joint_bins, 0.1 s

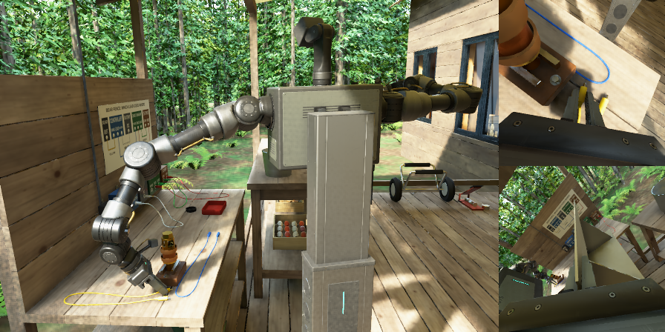R joints 96 83 -80 112 -32 44 -65, 483 -328 1365, 30 91 -29, 76 -42 -50, 3. L joints -23 72 -111 59 62 38 -147, -85 576 836, 12 -59 -80, -98 -19 0, 13. Torso joints 886. Base. Camera -1148 441 1471, 96 -15 -23, -16 -99 -3

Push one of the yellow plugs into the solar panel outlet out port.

128 128 128 128 128 128 128 0 128 128 128 128 128 128 128 1 128 128 128 128
